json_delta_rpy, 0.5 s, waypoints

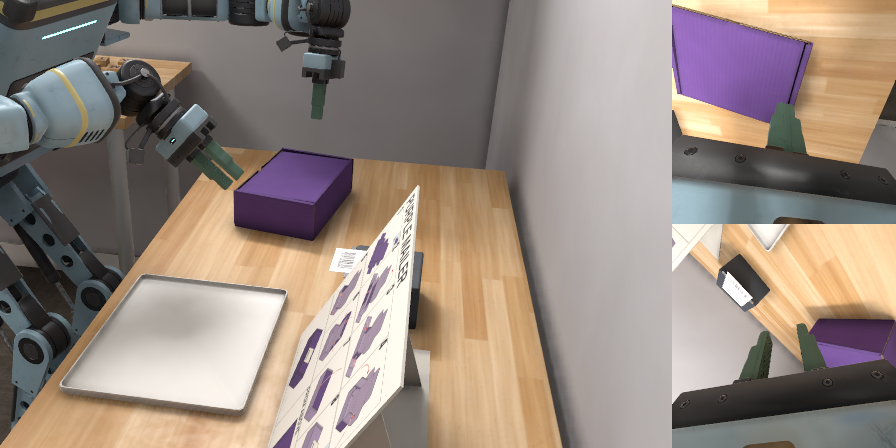R 581 -183 162, 74 12 -66, -66 35 -67, 32. L 610 186 165, -1 -22 -98, 1 98 -22, 0. Base. Camera 1071 -1232 656, -25 86 -45, 95 30 4

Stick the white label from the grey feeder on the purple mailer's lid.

{"right": {"position": {"x": 112.8, "y": -52.4, "z": -26.9}, "rotation": {"roll": -13.8, "pitch": -28.3, "yaw": 8.1}}, "left": {"position": {"x": 2.0, "y": 2.6, "z": -1.6}, "rotation": {"roll": 0.4, "pitch": 0.1, "yaw": 0.0}}}
